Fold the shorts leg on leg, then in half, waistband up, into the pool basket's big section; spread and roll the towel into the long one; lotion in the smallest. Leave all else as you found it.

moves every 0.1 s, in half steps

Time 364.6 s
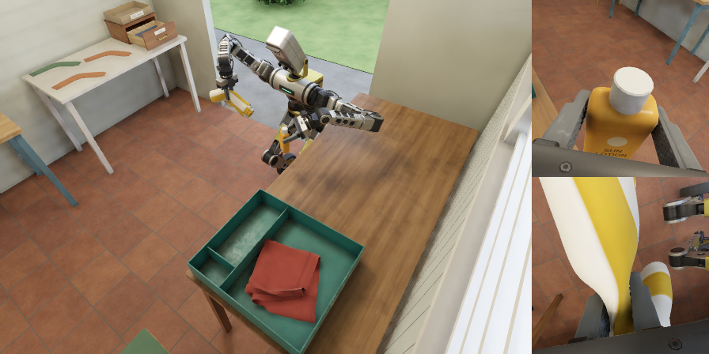C547 R439732612500600500571500571019e437689682 L507738534410541484483500598060e622741560

R501498499 L503498500 B499500492
L503498500 B502500498
R500500497 B508500500
B514500500
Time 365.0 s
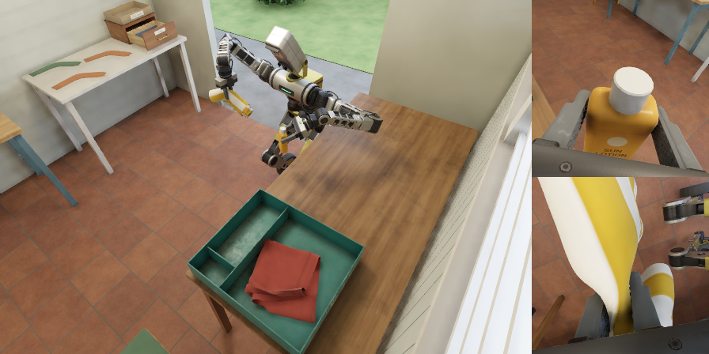C547 R438732611500600500571500570019e437689683 L505738533410541485483500599060e620741558

B521500500
B528500500
B534500500
B539500499
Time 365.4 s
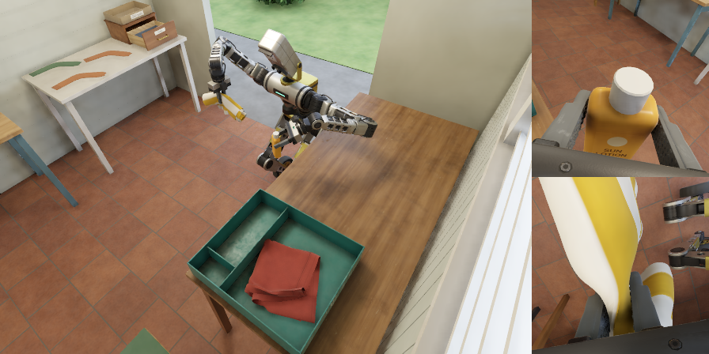C547 R429732602500600500571500570019e429689674 L496738524410541485483500599060e612741550

B544500499
B549500500
B554500500
B559500500
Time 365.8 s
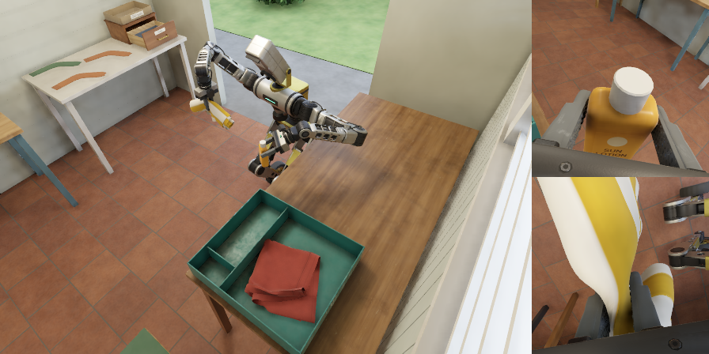C547 R413732587500600500571500570019e414689660 L480738508410541485483500599060e597741535

B562500499
B565500499
B568500500
B571500500
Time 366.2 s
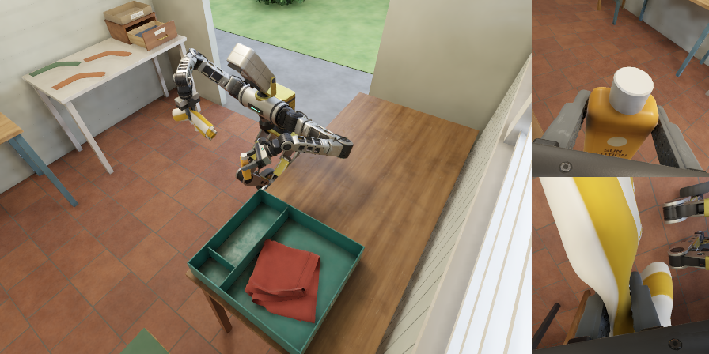C547 R393732567500600500571500570019e394689641 L459738488410541485484500599060e577741516

B572500500
B573500500
B574500500
B574500499
